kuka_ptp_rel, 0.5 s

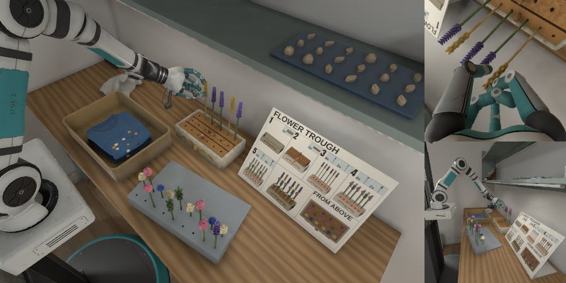R joints -21 29 112 83 -44 -132, 704 66 240, 73 -45 -51, 55 83 6, 39, tips 0 -22 147, -11 3 116, 17 24 147, -18 24 147, 21 7 90. Torso joints 702. Base. Camera 181 -519 847, 46 46 -76, 72 -70 2

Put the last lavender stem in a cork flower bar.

PTP_REL {A1 -3.11, A2 -5.13, A3 7.94, A4 6.47, A5 -6.80, A6 3.14}
GRIP(38.8)
